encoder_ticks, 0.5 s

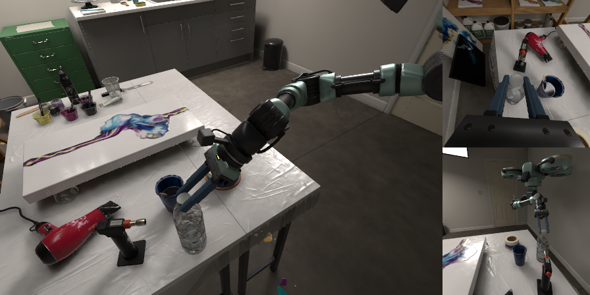R joints 18 70 -77 100 -142 72 47, 591 306 939, 64 38 -67, 50 -86 0, 31. Torso joints 502. Camera 430 580 1349, 19 -73 -66, -97 -22 -4
2257,2849,1176,3184,429,2863,2587,31,502

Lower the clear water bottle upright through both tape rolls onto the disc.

2353,2885,1228,3294,478,2961,2606,0,502
